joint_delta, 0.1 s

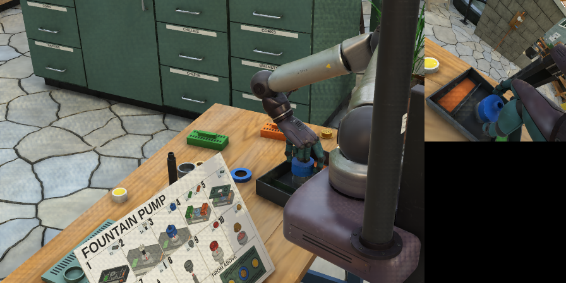R joints 67 81 63 90 108 -100 11, 384 -244 72, 0 1 -100, -99 -12 0, 69, tips 15 5 124, 24 89 125, 7 89 125, -10 40 66, -21 39 59. Torso joints 743. Base. Camera -493 985 1017, 61 -61 -50, -73 -68 -4

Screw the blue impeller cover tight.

R488459477619343536300499t500500500i500500500m500500500r500500500l500500500 T499 B500500500
